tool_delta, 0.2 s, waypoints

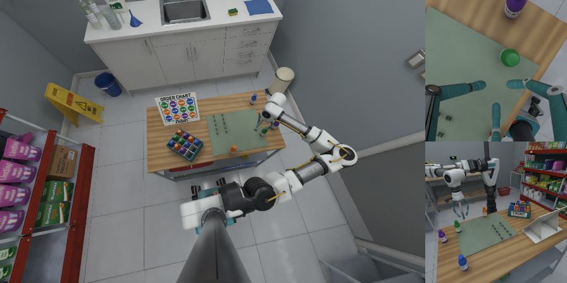R 329 906 464, 0 100 0, 14 0 -99, 41, tips 0 -27 199, 24 14 199, -23 14 199. Base. Camera 1853, 0 93 37, 100 1 0

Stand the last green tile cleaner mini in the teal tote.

R563497508500501500501t500500500i501501500m500501500 B500500500
